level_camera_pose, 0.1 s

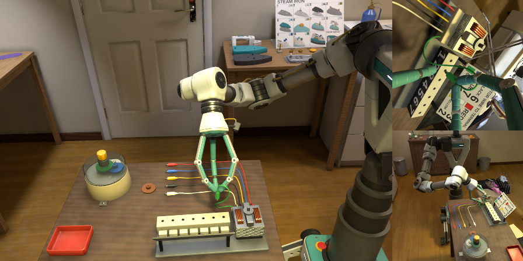R 32 598 609, 3 73 -69, 5 -69 -72, 27, tips 0 -47 199, 7 0 195, -6 0 195. Camera 719, -2 56 83, 100 4 0
R508649402503573431505431428027t500500500i500500500m500500500

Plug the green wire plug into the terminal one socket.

R510654400503571429503429429026i488499496m513499495
